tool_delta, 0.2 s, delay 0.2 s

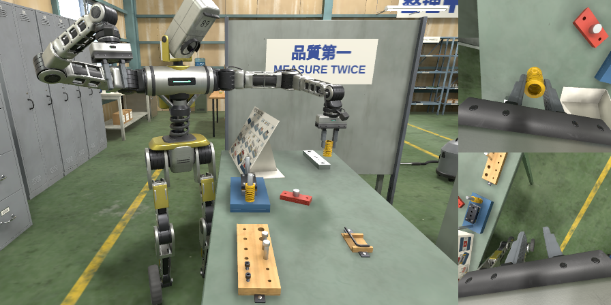R -338 71 907, 18 96 -24, -80 0 -60, 32. L 405 327 1144, 0 100 0, -100 0 0, 31. Base. Camera 509, 0 30 95, 100 0 0

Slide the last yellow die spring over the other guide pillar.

R500500500 L538533416500500500490 B500500500
